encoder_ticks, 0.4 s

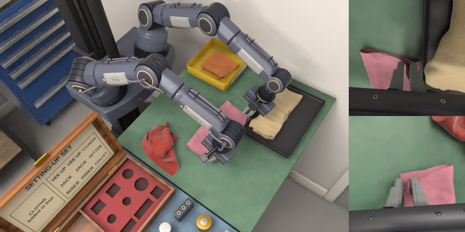R joints -22 74 -37 47 13 86 98, 582 -128 26, -32 -8 -95, -95 11 31, 16. L joints -10 71 -17 43 10 87 85, 592 113 25, -33 -22 -92, 94 -16 -30, 10. Torso joints 525. Camera 889 -548 1091, -41 38 -83, 78 62 -10
1800,2884,1630,2582,2193,3028,3168,16,1937,2854,1853,2542,2167,3032,3013,10,525

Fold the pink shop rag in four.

1787,2855,1630,2620,2188,2997,3146,23,1923,2819,1849,2585,2159,2999,3000,19,525
